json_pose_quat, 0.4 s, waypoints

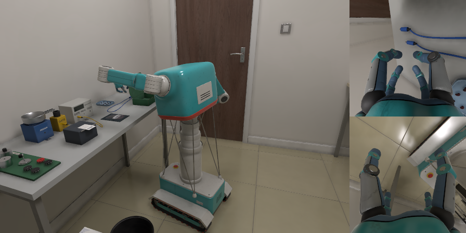R 177 -273 489, 0 0 -100, 0 100 0, 126, tips 0 -73 123, 72 0 123, 0 72 123, -72 0 123. L 614 -1 846, 17 -65 -74, -81 34 -48, 35, tips 0 24 123, 25 0 123, 0 -25 123, -24 0 123. Base. Camera -729 1184 1277, 55 -75 -36, -82 -57 -4
{"right": {"position": [0.177, -0.273, 0.489], "rotation": [0.001, 0.000, -1.000, 0.000], "gripper": 0.126, "thumb": [0.000, -0.073, 0.123], "index": [0.072, 0.000, 0.123], "middle": [0.000, 0.072, 0.123], "ring": [-0.072, 0.000, 0.123]}, "left": {"position": [0.614, -0.001, 0.846], "rotation": [0.093, 0.459, -0.813, 0.346], "gripper": 0.035, "thumb": [0.000, 0.024, 0.123], "index": [0.025, 0.000, 0.123], "middle": [0.000, -0.025, 0.123], "ring": [-0.024, 0.000, 0.123]}, "base": [0.000, 0.000, 0.000]}

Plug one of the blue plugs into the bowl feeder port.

{"right": {"position": [0.177, -0.273, 0.488]}, "left": {"position": [0.617, -0.023, 0.846], "rotation": [0.092, 0.460, -0.812, 0.347], "thumb": [0.000, 0.024, 0.124], "middle": [0.000, -0.024, 0.123]}}
